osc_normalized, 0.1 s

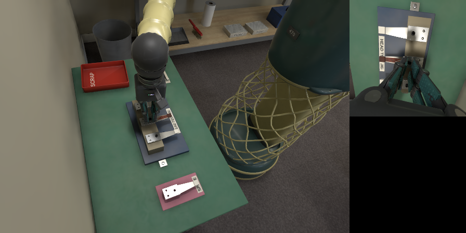R 795 149 73, 0 1 -100, 99 -13 0, 14. Camera 891 522 605, -26 -52 -81, -95 30 11

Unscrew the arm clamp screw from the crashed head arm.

[-0.016, 0.008, 0.003, 0.010, -0.010, -0.298, 0.76]
